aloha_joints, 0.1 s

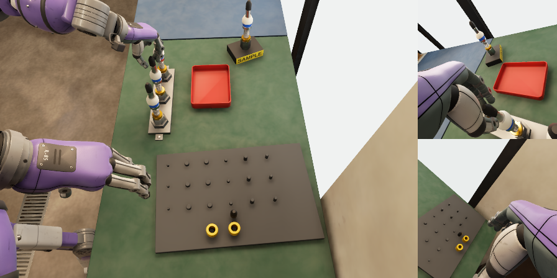R joints 134 31 -66 119 -97 110 -96, 417 -46 382, 0 0 -100, 100 0 0, 96, tips 15 -12 123, 21 106 124, 4 106 125, -13 107 122. L joints 139 80 -112 115 59 -77 73, 488 403 189, 0 -1 -100, -83 -56 0, 23, tips 15 -28 124, 24 -66 125, 6 -66 125, -10 -41 64. Torso joints 445. Base. Camera 558 -250 806, 6 51 -86, 98 -18 -4
[2.419, 1.400, -1.955, 2.010, 1.038, -1.341, 1.269, 0.24, 0.015, -0.028, 0.124, 0.024, -0.066, 0.125, 0.006, -0.066, 0.125, -0.010, -0.041, 0.064, 2.344, 0.536, -1.159, 2.069, -1.686, 1.911, -1.682, 1.00, 0.015, -0.012, 0.123, 0.021, 0.106, 0.124, 0.004, 0.106, 0.125, -0.013, 0.107, 0.122, 0.445, 0.000, 0.000, 0.000]

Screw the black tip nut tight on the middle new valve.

[2.465, 1.222, -2.041, 1.942, 1.072, -1.612, 1.770, 0.24, 0.015, -0.028, 0.124, 0.024, -0.066, 0.125, 0.007, -0.066, 0.125, -0.010, -0.040, 0.065, 2.343, 0.532, -1.149, 2.066, -1.687, 1.921, -1.683, 1.00, 0.015, -0.012, 0.123, 0.021, 0.106, 0.124, 0.004, 0.106, 0.125, -0.013, 0.107, 0.122, 0.443, 0.000, 0.000, 0.000]
